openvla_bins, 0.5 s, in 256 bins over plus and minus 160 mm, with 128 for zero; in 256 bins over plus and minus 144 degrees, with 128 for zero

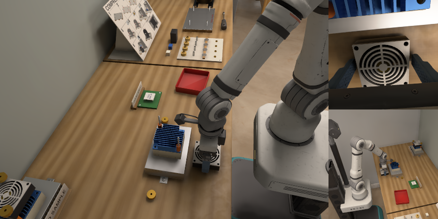R 135 142 735, 6 70 71, 21 -71 68, 98. Camera 650, -6 -70 -71

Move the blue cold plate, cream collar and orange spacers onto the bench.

125 100 101 128 128 128 228
